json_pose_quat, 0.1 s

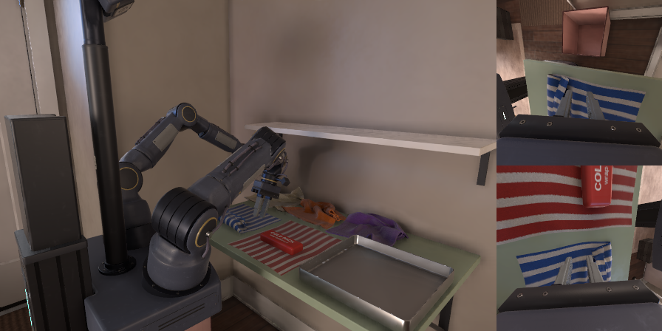R 519 59 47, -39 0 -92, -92 0 39, 27. L 519 264 47, -39 0 -92, 92 0 -39, 27. Base. Camera -248 -771 489, 64 74 -22, 76 -65 -1
{"right": {"position": [0.519, 0.059, 0.047], "rotation": [0.139, 0.694, -0.692, -0.140], "gripper": 0.027}, "left": {"position": [0.519, 0.264, 0.047], "rotation": [0.140, -0.693, -0.693, 0.140], "gripper": 0.027}, "base": [0.000, 0.000, 0.000]}

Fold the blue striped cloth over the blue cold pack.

{"right": {"position": [0.539, 0.059, 0.049], "rotation": [0.106, 0.700, -0.698, -0.106], "gripper": 0.030}, "left": {"position": [0.539, 0.264, 0.048], "rotation": [0.105, -0.699, -0.699, 0.105], "gripper": 0.030}}
